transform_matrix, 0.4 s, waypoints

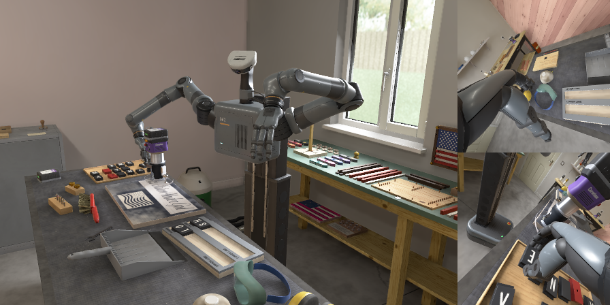R 198 -582 59, 1 2 -100, 20 98 2, 43, tips 17 17 123, 26 76 124, 6 76 124, -13 40 60. L 427 412 358, 0 1 -100, -90 -43 -1, 96, tips 17 13 122, 29 -106 123, 6 -107 125, -18 -107 121. Base. Camera 1333 1165 674, -68 -68 -27, -71 71 1
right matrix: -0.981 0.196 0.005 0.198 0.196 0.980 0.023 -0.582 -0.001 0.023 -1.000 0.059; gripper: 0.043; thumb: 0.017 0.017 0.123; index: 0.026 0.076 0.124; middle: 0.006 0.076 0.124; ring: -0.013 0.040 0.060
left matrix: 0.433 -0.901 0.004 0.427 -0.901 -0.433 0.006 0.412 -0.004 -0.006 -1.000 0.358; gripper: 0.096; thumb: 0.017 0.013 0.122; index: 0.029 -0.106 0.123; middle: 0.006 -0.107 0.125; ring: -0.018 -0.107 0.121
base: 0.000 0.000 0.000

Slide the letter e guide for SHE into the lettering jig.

right matrix: -0.985 0.173 0.005 0.275 0.173 0.985 0.015 -0.582 -0.002 0.016 -1.000 0.115; gripper: 0.027; thumb: 0.018 0.030 0.122; index: 0.025 0.070 0.123; middle: 0.006 0.070 0.123; ring: -0.013 0.041 0.057
left matrix: 0.433 -0.901 0.004 0.427 -0.901 -0.433 0.005 0.413 -0.003 -0.006 -1.000 0.358
